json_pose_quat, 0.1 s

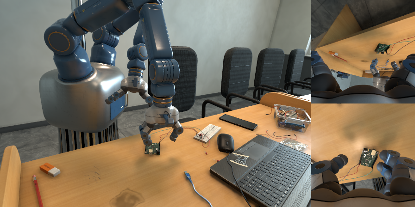R 469 -323 71, 2 1 -100, -91 -41 -3, 61, tips 0 -43 113, 15 41 115, -15 41 114. L 325 -204 119, 6 -48 -88, 92 36 -14, 115, tips 0 92 100, 15 -91 103, -15 -91 103. Camera 556 -853 386, -19 92 -35, 97 22 6
{"right": {"position": [0.469, -0.323, 0.071], "rotation": [0.012, -0.839, 0.544, -0.007], "gripper": 0.061, "thumb": [0.000, -0.043, 0.113], "index": [0.015, 0.041, 0.115], "middle": [-0.015, 0.041, 0.114]}, "left": {"position": [0.325, -0.204, 0.119], "rotation": [0.160, 0.534, 0.808, -0.191], "gripper": 0.115, "thumb": [0.000, 0.092, 0.100], "index": [0.015, -0.091, 0.103], "middle": [-0.015, -0.091, 0.103]}}

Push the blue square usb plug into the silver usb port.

{"right": {"position": [0.500, -0.348, 0.073], "rotation": [0.036, -0.841, 0.539, -0.021], "gripper": 0.044, "thumb": [0.000, -0.032, 0.108], "index": [0.015, 0.030, 0.110], "middle": [-0.015, 0.029, 0.109]}, "left": {"position": [0.334, -0.228, 0.114], "rotation": [0.164, 0.516, 0.819, -0.187], "index": [0.015, -0.092, 0.103], "middle": [-0.015, -0.092, 0.103]}}
